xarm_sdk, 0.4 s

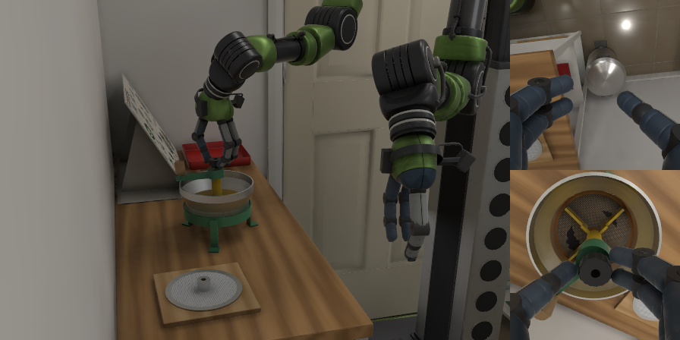R 584 104 179, -1 2 -100, -64 76 2, 30, tips 0 -26 145, 12 21 146, -12 22 146. L 388 610 208, 0 0 -100, 17 98 0, 39, tips 0 29 146, 12 -28 147, -12 -27 147. Base. Camera 737 1267 569, -19 -92 -34, -98 20 -1
right.set_servo_cartesian([583.6, 103.6, 178.7, 179.0, 0.4, -139.9])
right.set_gripper_position(204)
right.move_thumb(0.0, -25.7, 145.1)
right.move_index(11.5, 21.1, 145.6)
right.move_middle(-11.5, 22.1, 145.9)
left.set_servo_cartesian([387.5, 609.8, 207.8, 179.9, 0.2, 170.0])
left.set_gripper_position(266)
left.move_thumb(0.0, 29.0, 145.6)
left.move_index(11.5, -27.6, 146.6)
left.move_middle(-11.5, -27.4, 146.7)
base.move(0.0, 0.0, 0.0)

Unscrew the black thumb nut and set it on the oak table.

right.set_servo_cartesian([584.0, 103.6, 180.1, 179.6, -0.4, -179.4])
right.set_gripper_position(151)
right.move_thumb(0.0, -19.5, 144.9)
right.move_index(11.5, 18.1, 146.6)
right.move_middle(-11.5, 18.1, 146.9)
left.set_servo_cartesian([387.2, 609.5, 208.1, 180.0, 0.2, 170.0])
left.set_gripper_position(269)
left.move_thumb(0.0, 29.3, 145.9)
left.move_index(11.5, -27.7, 146.8)
left.move_middle(-11.5, -27.7, 146.8)
base.move(0.0, 0.2, 0.0)
